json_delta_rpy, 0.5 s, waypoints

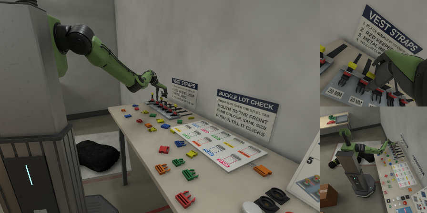R 541 -592 100, 4 -6 -100, 29 -95 7, 45, tips 15 8 127, 22 89 128, 5 47 104, -10 40 64. Base. Camera -693 -406 439, 94 -13 -32, -14 -99 1

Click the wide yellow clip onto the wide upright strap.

{"arm": {"position": {"x": 0.4, "y": 2.6, "z": 0.6}, "rotation": {"roll": 0.1, "pitch": 0.0, "yaw": 0.0}, "grip": 0.74, "thumb": {"thumb_x": -0.2, "thumb_y": -19.8, "thumb_z": -4.1}, "index": {"index_x": -6.3, "index_y": 16.4, "index_z": -4.7}, "middle": {"middle_x": 1.4, "middle_y": -3.0, "middle_z": -28.6}, "ring": {"ring_x": 0.0, "ring_y": 0.2, "ring_z": 1.4}}, "base": {"forward": -0.1, "left": 0.0, "turn_left": 0.0}}
